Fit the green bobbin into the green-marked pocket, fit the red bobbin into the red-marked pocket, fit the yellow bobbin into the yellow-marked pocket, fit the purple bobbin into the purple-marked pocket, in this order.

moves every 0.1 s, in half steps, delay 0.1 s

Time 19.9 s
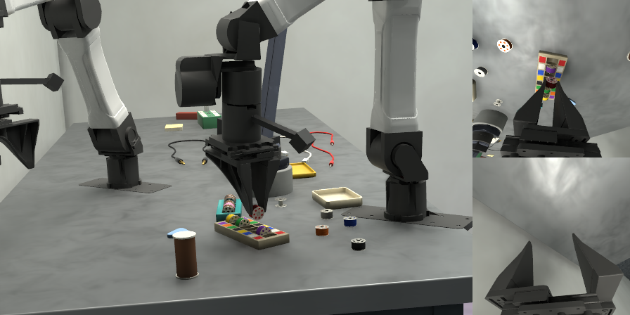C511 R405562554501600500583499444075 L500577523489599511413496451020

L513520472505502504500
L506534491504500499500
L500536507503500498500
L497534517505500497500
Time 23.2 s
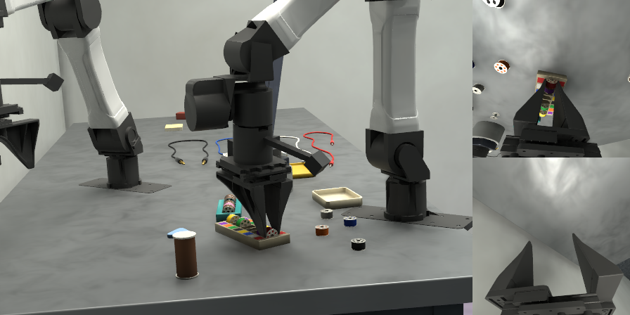C511 R405562554501600500583499444075 L502585521493599508413498451020

L497496495498500504510
L495492496
L495492496498500504500
hold
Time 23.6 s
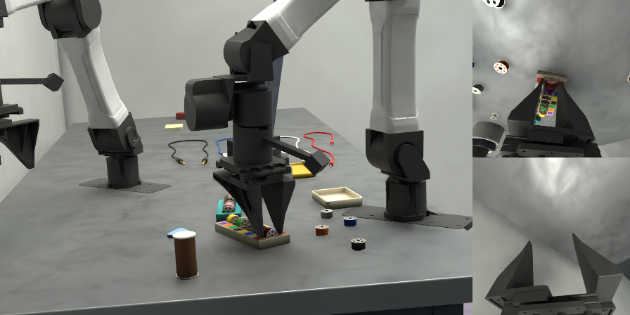C511 R405562554501600500583499444075 L502585521493599507413498451030

hold
L495494496
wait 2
L498488497499498498500
L500482500498498494500
L499468503495494496500
L493458512491490497500
L483464535489488495500
L471474560488488493500
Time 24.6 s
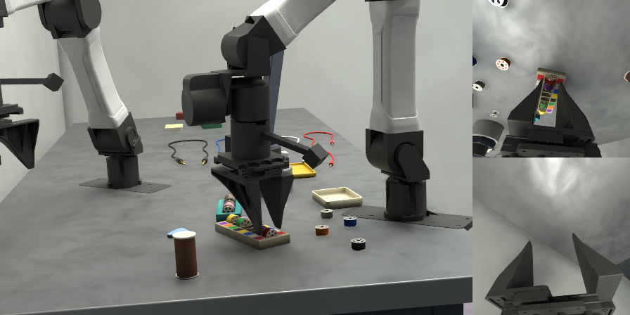C511 R405562554501600500583499444075 L502582522495600506413498450030

L461482579
L457490587491490494500
L452500587491490494500
L451504585491492494500
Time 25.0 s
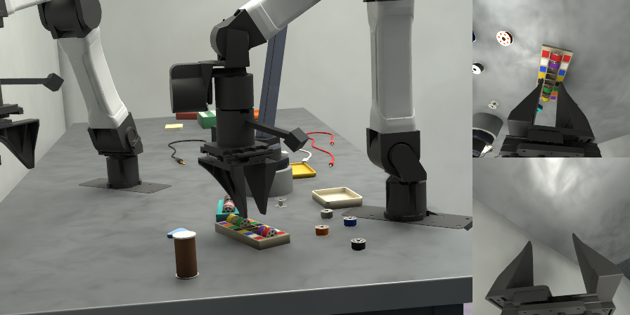C511 R405562554501600500583499444075 L495580534496600503413498450030

L450506572493494497500
L448508556497498502500
L459510537498498504500
L468510521
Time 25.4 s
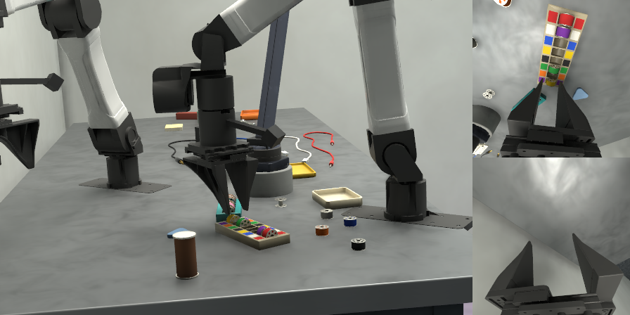C511 R405562554501600500583499444075 L490581543497600502413498451030

L476508511498500504500
L482504505
hold
hold
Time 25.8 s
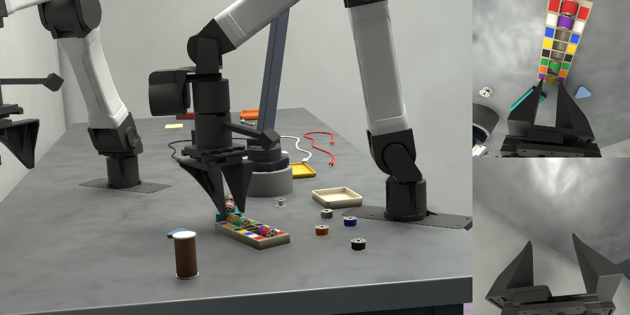C511 R405562554501600500583499444075 L489582544497600502413498451030

hold
L492512498497500502500
L498522497496500501500
L500528493
L504532488496500498500
L508534487
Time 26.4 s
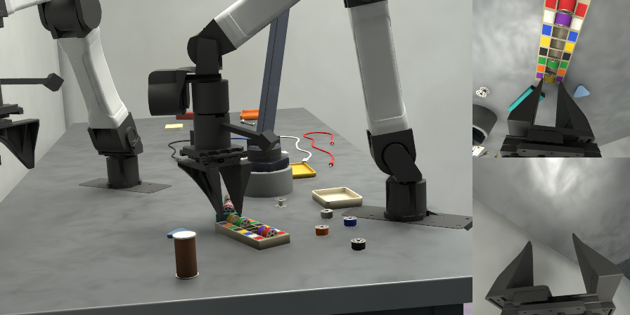C511 R405562554501600500583499444075 L488583544496600501413497451030

L508528487
hold
hold
L503514491498500497500
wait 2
L503514491498500497491
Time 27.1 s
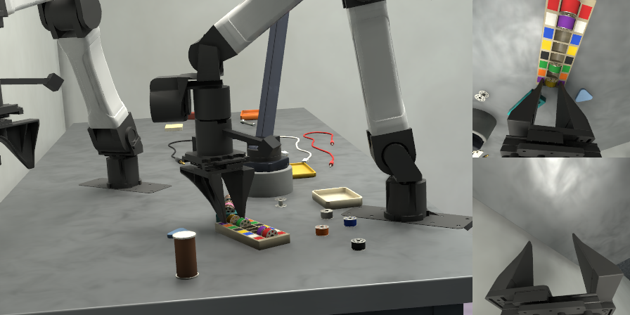C511 R405562554501600500583499444075 L489585544497600501413498451030

hold
hold
hold
L503514493498502497495
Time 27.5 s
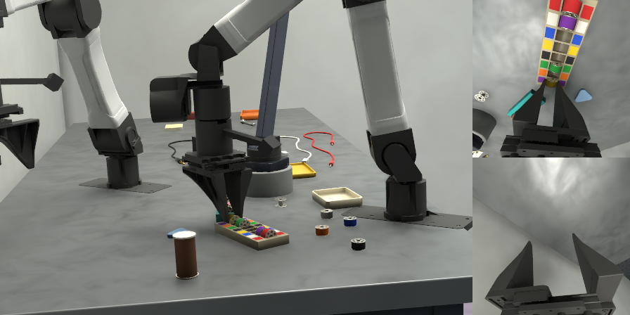C511 R405562554501600500583499444075 L489585543497600501413498451021

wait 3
L502500492497500495495
L501484490
L499466491499502498500
L500452493501504502500
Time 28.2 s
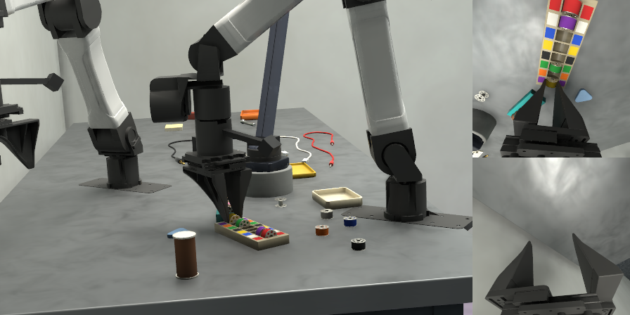C511 R405562554501600500583499444075 L489584543498600501413498451019

L504452492511508505500
L514458488518510509500
L521464477523512513500
L525472462524512515500
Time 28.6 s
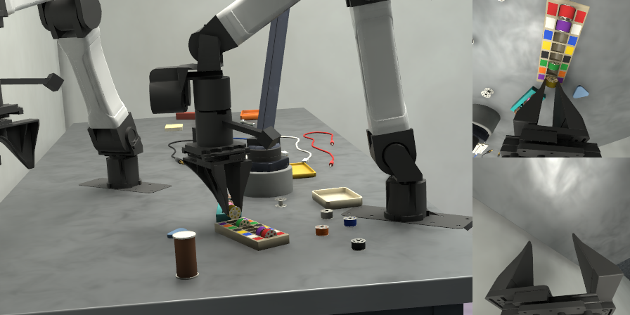C511 R405562554501600500583499444075 L489579541495600505412497452019

L529490450523512516500
L529504442519510514500
L521514448512506511500
L513518458507504510500
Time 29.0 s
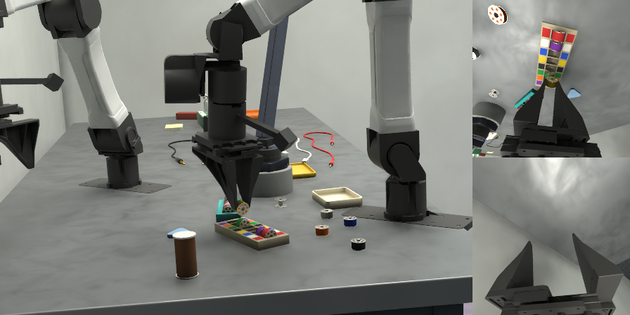C511 R405562554501600500583499444075 L494578533490599512412497452019

L505526475504502507500
L503532486504502502500
L504526495503500501500
L503520498503500498500
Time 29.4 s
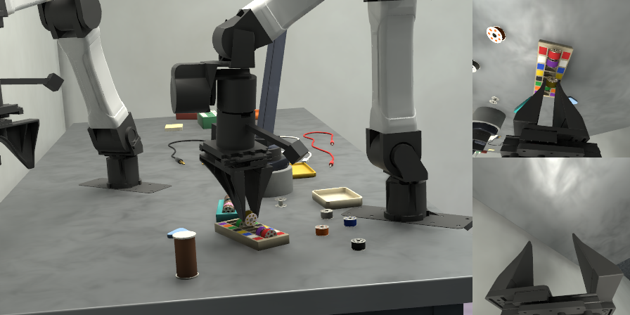C511 R405562554501600500583499444075 L495581530489598513412497452019

hold
L503514501
hold
hold
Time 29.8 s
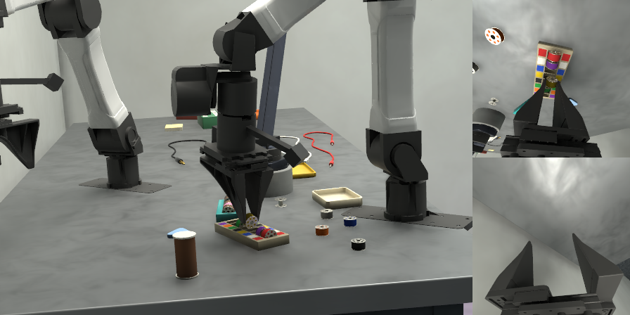C511 R405562554501600500583499444075 L495582530489599513413497452019

L500506500497500495500
L499500498491498494500
L499500498487498492500
L499498498487496492500
L499496498486498493500
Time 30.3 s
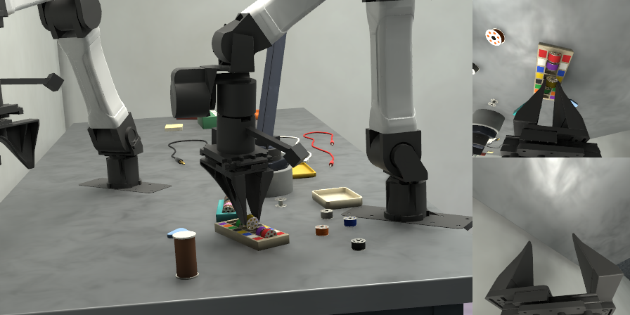C511 R405562554501600500583499444075 L496582530491599511412498452019

L499496498487496492500
L499496498488498493500
L499498498490498492500
hold
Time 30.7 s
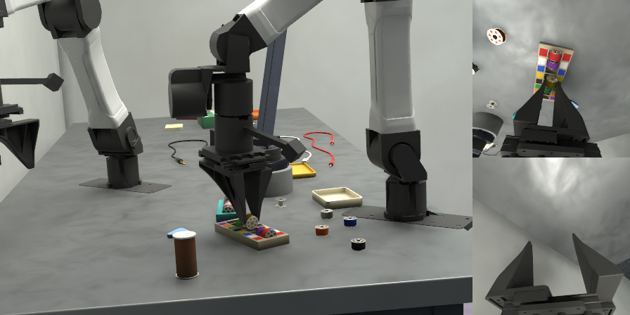C511 R405562554501600500583499444075 L496582531493600507412497452019

hold
L496498498
hold
hold
L499504498501500497500
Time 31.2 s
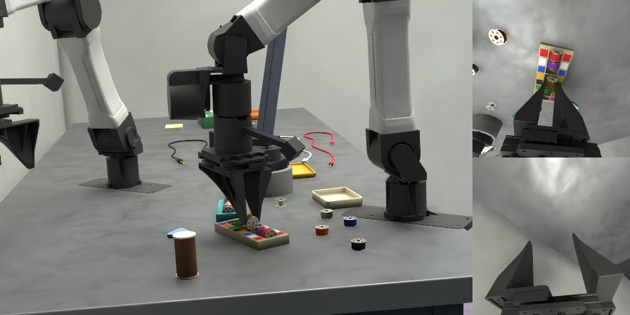C511 R405562554501600500583499444075 L496582530495600505412498452019

L502508499501500494500
L503512501
L504512499
L507502496498500497500
L509492492494500499500
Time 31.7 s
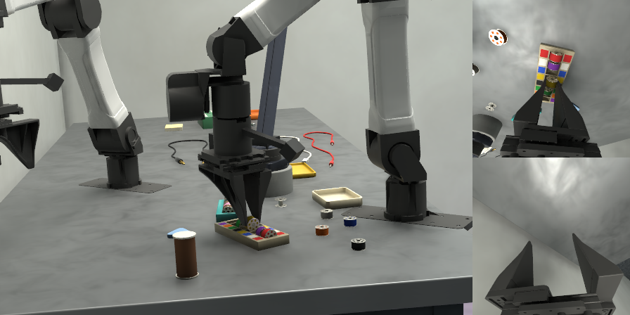C511 R405562554501600500583499444075 L496583530496600506413499452019

L509490492
hold
L508498494495500496500
L508506497498500494500
L506510498500500493500
L504512502
L504514502501500494500
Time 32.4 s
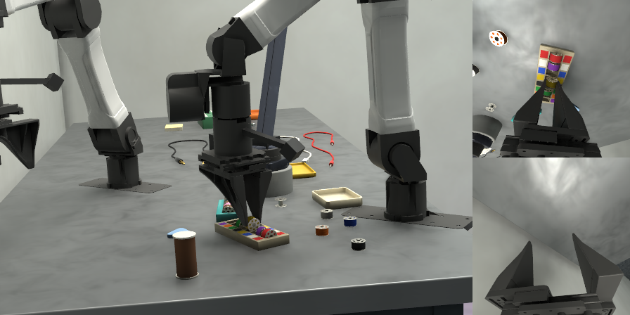C511 R405562554501600500583499444075 L496583530496600505413499452019

hold
hold
hold
L502512499491500497500
L502516496482498498500
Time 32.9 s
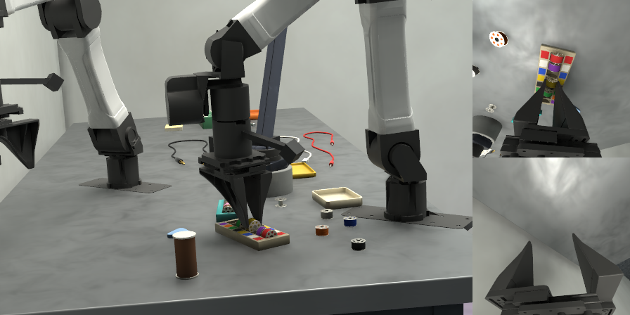C511 R405562554501600500583499444075 L496584530497600505412500452019

L503522498482500498500
L506526498486500497500
L506522498
L505516497495498496500
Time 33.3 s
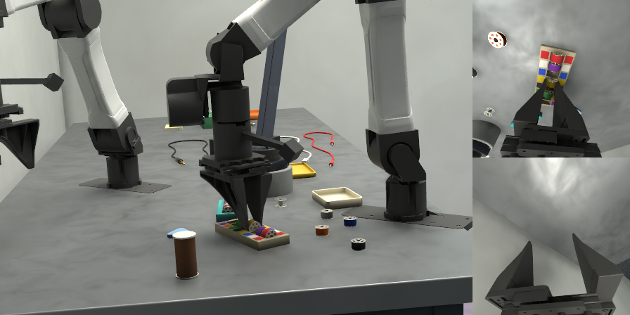C511 R405562554501600500583499444075 L497585531498600500412498453019

L498504497497498499500
L495494496498500501511
L493492497499500503500
hold
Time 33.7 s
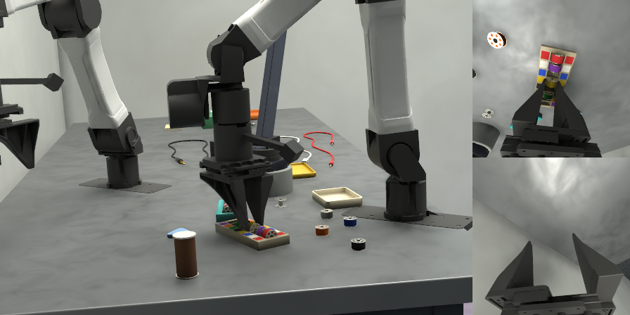C511 R405562554501600500583499444075 L496585531497600499412497452030

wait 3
L494488499499500498500
L497480499499502496500
L500468493502504499500
L505460482504506502500
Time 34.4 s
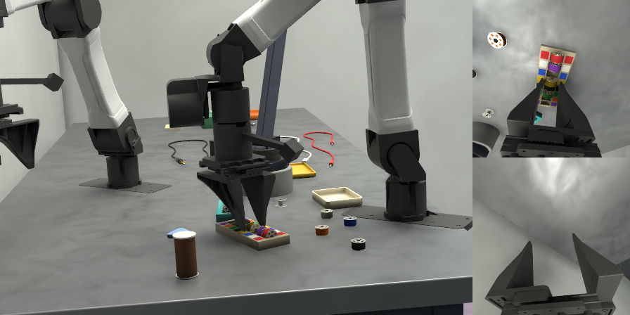C511 R405562554501600500583499444075 L496584530498600500412498452030

L522470468
L536482457
L529492457503502505500
L524504467502502506500
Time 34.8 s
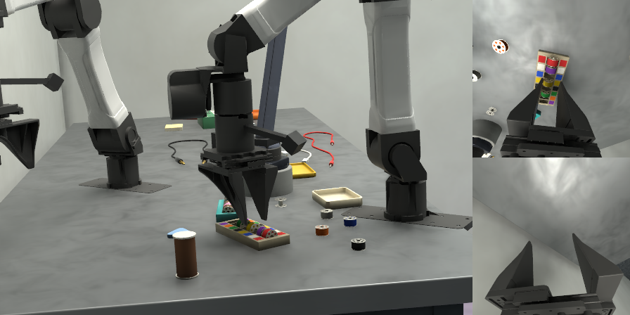C511 R405562554501600500583499444075 L498580525496600500412496452030

L518512483503502501500
L509510496
hold
hold
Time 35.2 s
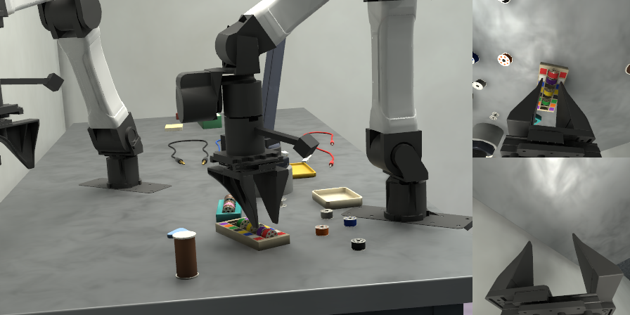C511 R405562554501600500583499444075 L501582523497600501412498452030

L497500502
hold
L498502501
L496514505502500503500
L494526509503500501500
L495532511
L497534509
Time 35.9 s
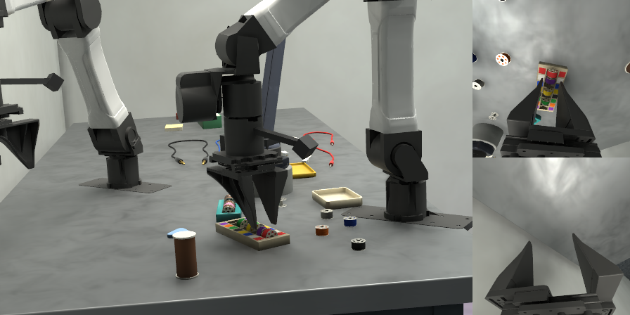C511 R405562554501600500583499444075 L500582523496600501412497452030

L499532510503500498500
L503526508
L503520508503500498500
hold
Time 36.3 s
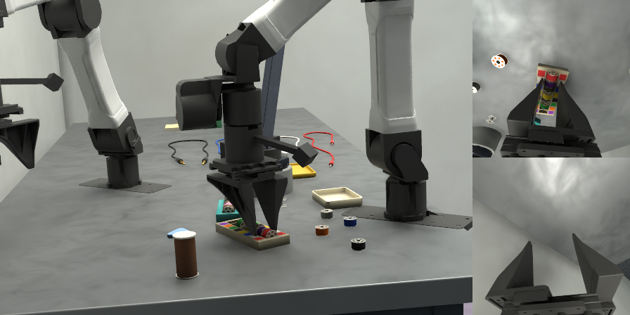C511 R405562554501600500583499444075 L500585524497600501412498453030

L503514508
hold
hold
L503514508503500498490
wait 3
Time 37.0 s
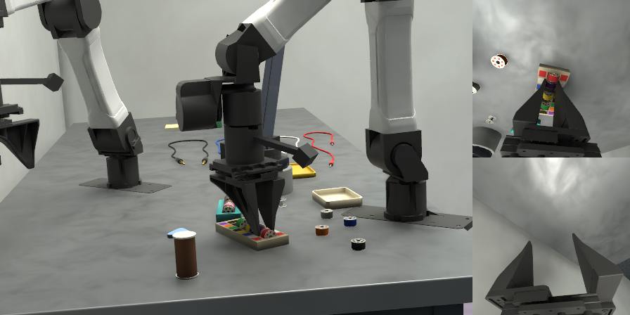C511 R405562554501600500583499444075 L500585524497600501412498453021

L503514508503500498495
hold
L503514508503500498495
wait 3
L503496508504500495500
L500480507
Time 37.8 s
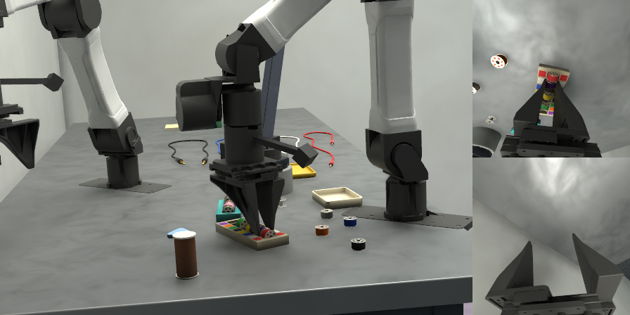C511 R405562554501600500583499444075 L500585524497600501412498453020

L499464510505500497500
L496450512507500503500
L488446518513498508500
L484450530518498512500
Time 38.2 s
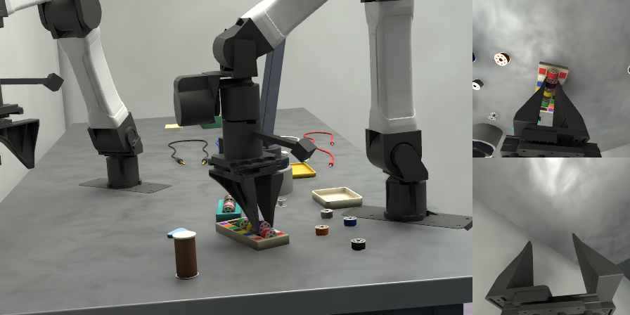C511 R405562554501600500583499444075 L500582524498600502412499453020

L468460560523496513500
L450474591525494512500
L433486612524496515500
L426500619523498516500
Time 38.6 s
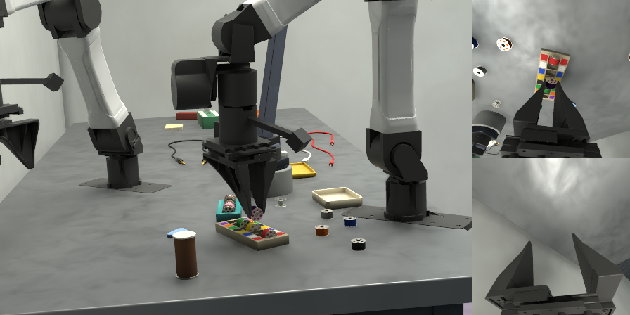C511 R405562554501600500583499444075 L495577531492599510412497453020

L442518597518500509500
L460532563511498505500
L475534531503498501500
L485530510497498499500
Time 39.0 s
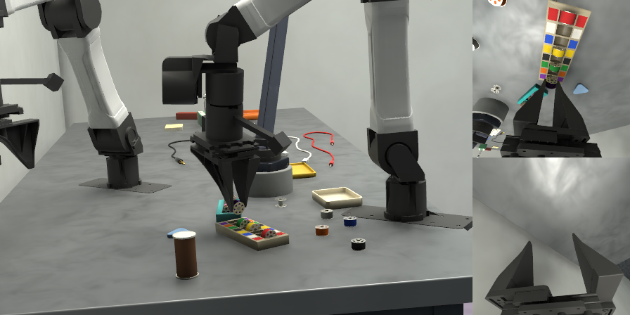C511 R405562554501600500583499444075 L490580542490598516411498454020

L494524502
L500518500
L504516499
L507514500498500497500
